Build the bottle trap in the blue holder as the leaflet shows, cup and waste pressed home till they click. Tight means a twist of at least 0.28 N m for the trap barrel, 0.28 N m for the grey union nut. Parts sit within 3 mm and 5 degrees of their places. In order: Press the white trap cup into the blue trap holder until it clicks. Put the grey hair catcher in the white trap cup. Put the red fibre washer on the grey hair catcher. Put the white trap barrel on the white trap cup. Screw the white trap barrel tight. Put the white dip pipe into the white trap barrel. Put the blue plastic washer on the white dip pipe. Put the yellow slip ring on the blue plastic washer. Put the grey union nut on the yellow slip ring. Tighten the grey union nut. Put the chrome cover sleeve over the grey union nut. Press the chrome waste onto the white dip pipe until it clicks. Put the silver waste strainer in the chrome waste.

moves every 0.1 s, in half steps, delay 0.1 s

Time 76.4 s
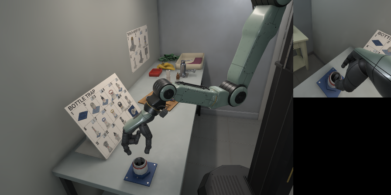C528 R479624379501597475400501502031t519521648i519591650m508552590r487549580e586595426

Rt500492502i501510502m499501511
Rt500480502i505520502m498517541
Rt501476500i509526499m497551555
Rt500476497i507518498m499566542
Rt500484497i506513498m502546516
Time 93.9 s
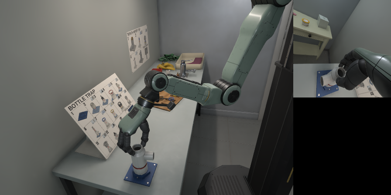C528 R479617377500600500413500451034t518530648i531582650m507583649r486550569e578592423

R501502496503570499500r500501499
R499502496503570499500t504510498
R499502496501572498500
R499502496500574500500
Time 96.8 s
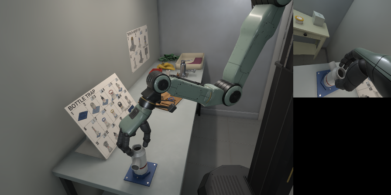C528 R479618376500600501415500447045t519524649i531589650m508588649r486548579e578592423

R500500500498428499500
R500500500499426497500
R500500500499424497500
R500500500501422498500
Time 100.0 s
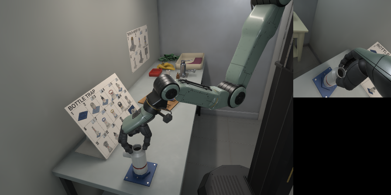C528 R479618377500600500400500503034t518530648i531583649m508584649r486552567e581592418

R499500497503578499500
R499500497503580499500
R499502497503580499500t503511498i499496499
R499500497502574501500
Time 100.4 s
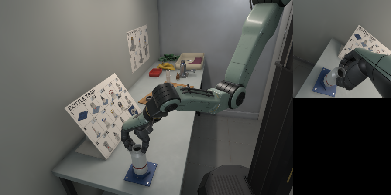C528 R479618377500600499419500558034t519530649i531582649m508583649r486552567e574587409

R498500499500544500500t503510498m499496499
R498500499501514498500t503509498i499497499
Rt504509498
hold
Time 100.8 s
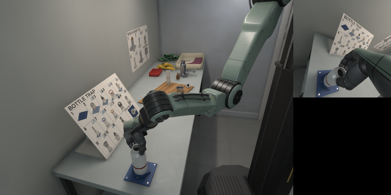C528 R479618376500600500443500582034t518530648i530583649m508583649r486552567e568581402

Rt502507499i500497500m500497500
Rt500502500i500499500m500499500
R498500499500496500500t499500500i500501500m500501500
R500500500500484500500t500499500
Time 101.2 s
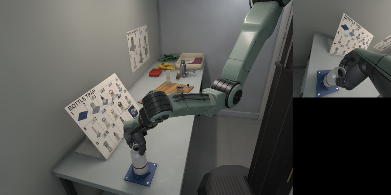C528 R479618376500600500443500582035t519529649i530583650m507583649r486552567e568581402

R500500500498466499500i500501500m500502500
R499502502498444499500t500499500i500501500m500502500
R501500503500426500500t500497500i500503500m500504500
R502500501500422500500t499497500i500502500m500502500
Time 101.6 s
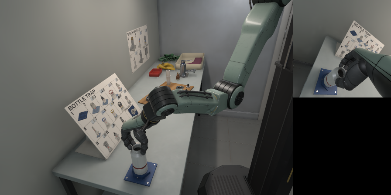C528 R479618376501600500419500559039t519527649i530585650m507586649r486552567e572585407

R500500500499424502500t500497500r500499502
R500500500497424501500i500501500r500498506
R502500501498428499500m501501500r500499506
R502500501498430499500i500502500r500499507
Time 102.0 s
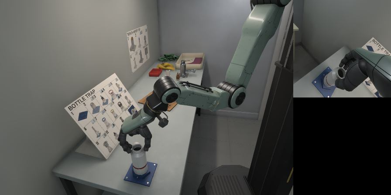C528 R479618376500600501400500504044t519524649i530587650m507587649r486550571e579591416

R500502500497430501500r500499506
R499500502497430501500r500499505
R499500502498430499500r500499503
R498500499498432499500
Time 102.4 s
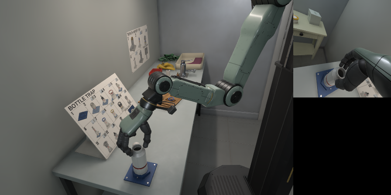C528 R479618376500600501412500453046t519524649i530589650m508588649r487549579e579592422

R500500500498432499500
R500500500498428499500
R500500500501426498500
R500500500501424498500
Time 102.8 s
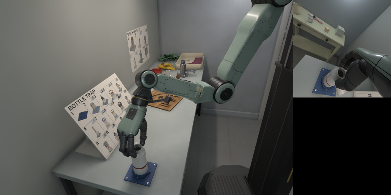C528 R479618376499600500449500414046t519524649i530589650m508588649r487548580e571589425

R500500500499420497500
R500498500499418497500
R500498500499418497500
R500498500501422498500
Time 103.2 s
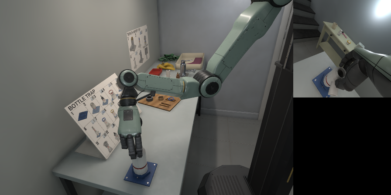C528 R479618376499600500508500400046t519524649i530589650m508588649r487548580e556580424

R500498500501450498500
R502498501501482498500
hold
hold
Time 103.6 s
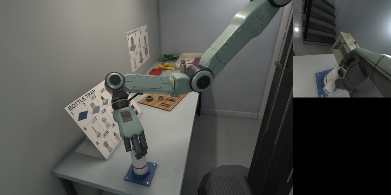C528 R479618376500600500538500407046t519524649i530589650m508588649r487548580e546571421

Rt501502500
R498500499t501505500i500496500m500496500
hold
R500500500500502500500t500504500i500496500m500496500
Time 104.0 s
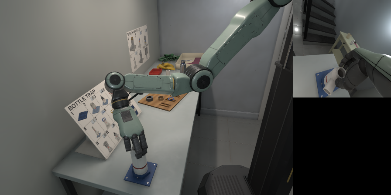C528 R479618376500600500537500407040t520527649i530587650m508586649r487548580e546571421

R500500500500516500500t499500500i500500501m500500501
R501500498500532500500t500506499i500499500m500499500r500500499
R503500499500556500500t501515497i500495499m500495498r500500497
R502500501500576500500t502520495i499492498m499492497r500500496
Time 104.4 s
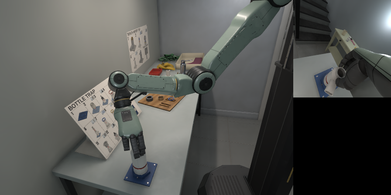C528 R479618376500600501520501402037t518528649i530584650m508584650r487548579e549574422

R504500499499584502500t503517496r500500496
R503500499499582502500m500492498r500500497
R503500497500580500500t503515497r500500497
R501500496500578500500t504514497i500494499m500493499r500501497
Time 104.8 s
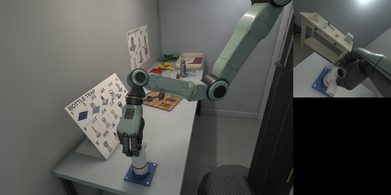C528 R479618377500600500459500409034t517530648i530583650m508583649r487548574e565586425

R503502497500574500500t504513498i500495499m500494499r500501497
R503502497502572501500t504512498i500496499m500496499r500501497
R501502496502570501500t503509498i499498499m500497499r500501497
R501502496502570501500t503507499i499498500
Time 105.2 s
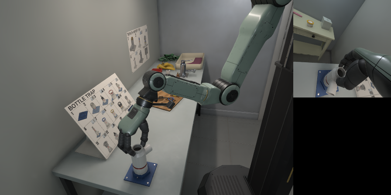C528 R479618377500600500416500446034t517530649i531583650m508583649r487550570e576591424

R501502496502570501500t503506499i500499500m500498500r500502498
R501500496502570501500t504508499i500498500m500497500
R501502498500570500500t504507499
R499502497500572500500
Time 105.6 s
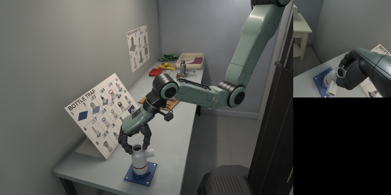C528 R479618377500600500400500496035t518530649i531584650m508583650r486552568e581592420

R499502496503574499500t503506499m500498500r500499501
R499502496503576499500t502505499r500499502
R499502497501580498500t502504499i500499499m500499499r500499503
R499502497501582498500r500499503
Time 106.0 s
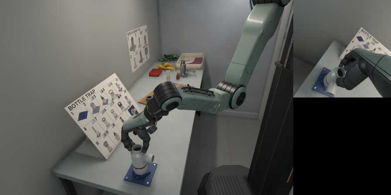C528 R479618377499600499414500551035t518529649i531583650m508583650r487551569e577589412

R499500497503574499500t503505499m500499500
R499500497503544499500t503509499i499497500m500497500
Rt503514497i499495499m500495499r500501499
Rt503514497i499494499m500494498r500501498
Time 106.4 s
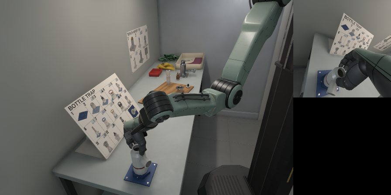C528 R479618376500600500444500583035t518530649i530583650m508583650r487550571e568582403

Rm500493498r500501497
Rt502509499i500496500m500495499r500500499
Rt501502500i500499500m500499500r500500501
R498500499500496500500t500499500i500501500m500501500
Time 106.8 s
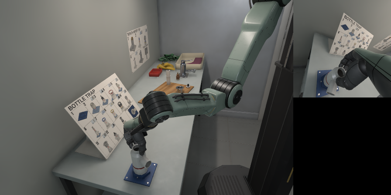C528 R479618376500600500443500582034t518530649i531583650m508583650r487551569e568581402

R498500499500484500500
R500500500498466499500i500501500m500502500
R501502503498442499500t500499500i500502500m500502500
R501502503500426500500t500497500i500504500m500504500
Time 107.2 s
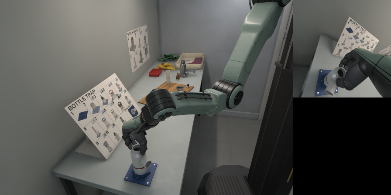C528 R479618376500600500428500570037t518528649i531584650m508585650r486551570e570584405

R501500503500422500500t500496500i500503500m500503500
R500500500499424502500i500501500r500499502
R500500500497426501500i500501500r500498505
R500500500498428499500t501499500r500499506
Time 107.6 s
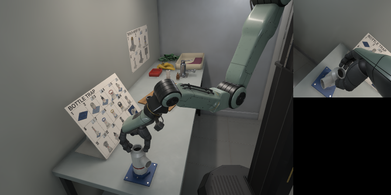C528 R479618376500600501402500519045t518524649i531587650m508588650r487550572e578590414

R500500500498430499500r500499506
R502500501497430501500r500499504
R500500500497430501500
R500500500498430499500r500500501
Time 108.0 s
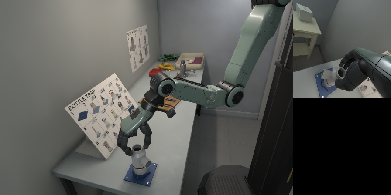C528 R479618376500600501406500465045t519524649i531588650m508588650r487549579e580592421

R500500500498430499500r500500501
R500500500498430499500
R500500500500430500500
R500500500501428498500
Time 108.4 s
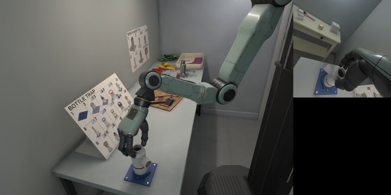C528 R479618376499600500438500422045t519524649i531588650m508588650r487548580e574590425

R500500500499424497500
R497498501499420497500
R498498499499418497500
R500500500499418497500
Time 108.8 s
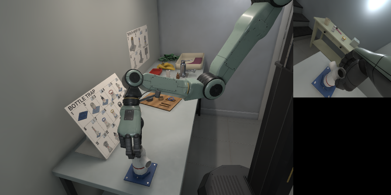C528 R479618376499600500492500400045t519524649i531588650m508588650r487548580e560583425

R502500501501422498500
R502496501501448498500
hold
hold
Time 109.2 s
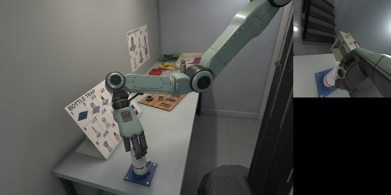C528 R479618376500600500537500407045t519524649i531588650m508588650r487548580e547572422

hold
R500500500t500502500i500499500m500499500
Rt500505500i500496500m500495500
Rt500505500i500496500
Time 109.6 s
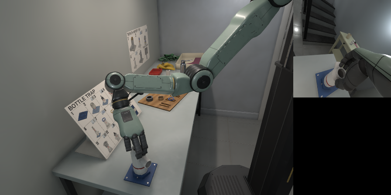C528 R479618376500600500537500407044t519525649i531588650m508588650r487548580e546571421

R500500500500502500500t500504500i500496500m500496500
R500500500500514500500t501506499i500499500r500500499
R500500500500532500500t501513497i499496499m500496498r500500496
R502502501500556500500t501517496i499494499m500494498
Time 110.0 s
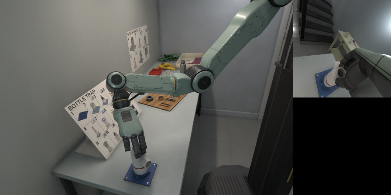C528 R479618376500600500530500404036t519528649i531583650m508584650r487548579e547572422

R503500499500576500500t502514497i499495499m500494498r500500496
R503500499500584500500t502515497i500494499m500492498r500500497
R501502498500584500500t503513497r500500497
R501502498501580503500t503512497i499495499m500493498r500501497
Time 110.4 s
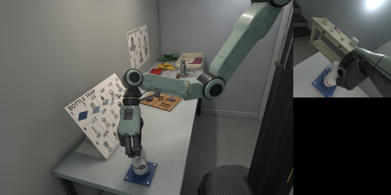C528 R479618377501600500473500404034t518530648i531582650m508584649r487549574e560583425

R503500499501578503500t503511498i499497499m500495499r500501497
R503500499500576500500t502510498r500501497
R501502498500572500500r500501497
R501502498502570501500t503509499
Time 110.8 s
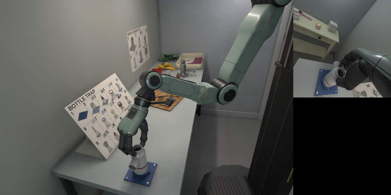C528 R479618377500600499424500435034t519529648i531582649m508583649r487550570e574590425

R501500498502570501500r500501498
R501502498502570501500r500502499
R501502498502570501500t502509498i500498500m499496499
R501500498501572498500t502508498m499497499
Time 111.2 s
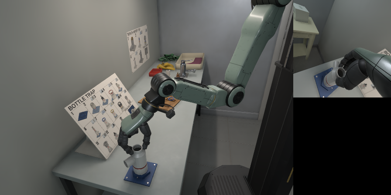C528 R479618377500600500402500483034t519529649i531582649m508583649r487552568e581592421

R501500498501572498500t502507498
R499502497502574501500t502506499
R499502497502576501500r500499500
R501500498503580499500t502510498i499497499m500496499
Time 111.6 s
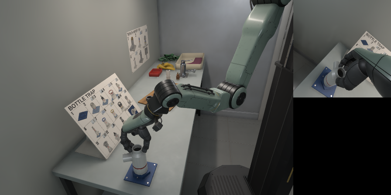C528 R479618377499600499407500538035t519529648i531583650m507583649r487552568e579590414

R499500497501582498500
R499500497501574498500i499496499
R500500500503544499500t503510498m500495499
Rt503511498
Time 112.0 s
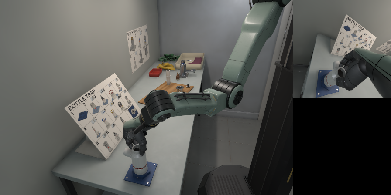C528 R479618376499600500441500581034t519529648i530582650m507583649r487551568e570583404

Ri500496499
hold
R498500499t501508499i500497500m500497500
Rt500502500i499499500m500499500
R498500499498496499500t500499500i499500500m500501500
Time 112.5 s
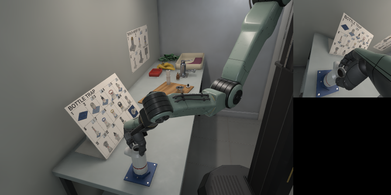C528 R479618376500600501443499582034t519529649i531583650m507583649r487551568e568581402

R498500499498484499500i500501500
R500500500500466500500t500499500i500501500m500501500
R502502501500442500500i500502500m500502500
R502500501500426500500t500497500i500504500m500504500
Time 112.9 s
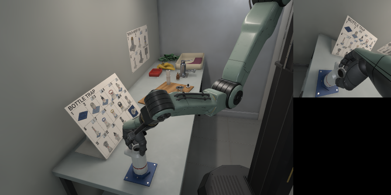C528 R479618376500600500433500574037t519527649i530584650m507584650r487551568e570584405

R501500503500422500500t500496500i500503500
R499500502498424499500r500499503
R500500500497426501500i500501500r500498507
R500500500497428501500m501501500r500497508
